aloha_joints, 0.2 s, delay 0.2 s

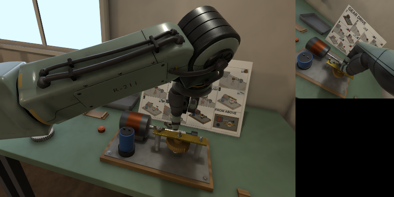R joints 76 36 73 31 -88 -56, 354 -603 150, 0 -1 -100, 96 -26 0, 0, tips 19 47 149, 22 64 150, 8 54 78, -14 51 69. Torso joints 720. Camera -3 -504 410, 88 -4 -47, -1 -100 7
[1.320, 0.626, 1.266, 0.548, -1.531, -0.977, 0.00, 0.019, 0.047, 0.149, 0.022, 0.064, 0.150, 0.008, 0.054, 0.078, -0.014, 0.051, 0.069, 0.720]

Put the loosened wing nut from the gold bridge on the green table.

[1.258, 0.417, 1.625, 0.529, -1.639, -0.847, 0.00, 0.020, 0.053, 0.147, 0.023, 0.057, 0.148, 0.008, 0.054, 0.078, -0.014, 0.051, 0.069, 0.720]
